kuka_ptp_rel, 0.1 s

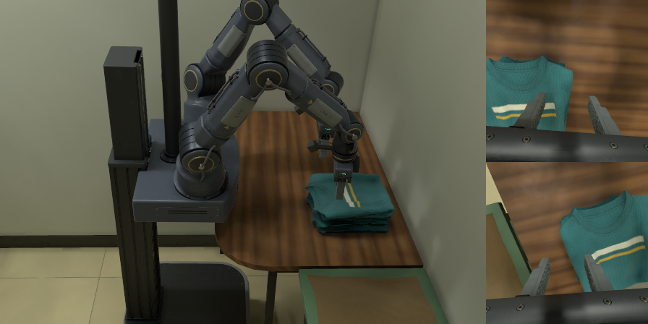R joints -5 28 -4 105 -17 45 21, 461 -196 191, 5 11 -99, 14 98 11, 48. L joints -48 46 -29 98 3 49 21, 441 20 187, 0 0 -100, 5 100 0, 60. Torso joints 560. Base. Camera 118 -1476 1163, 4 82 -57, 100 -3 3

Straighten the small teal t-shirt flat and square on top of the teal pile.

R: PTP_REL {A1 -1.06, A2 0.81, A3 -0.23, A4 -0.25, A5 -1.74, A6 0.76, A7 -0.35}
L: PTP_REL {A1 -0.22, A2 0.26, A3 -0.09, A4 0.06, A5 0.30, A6 -0.21, A7 0.83}
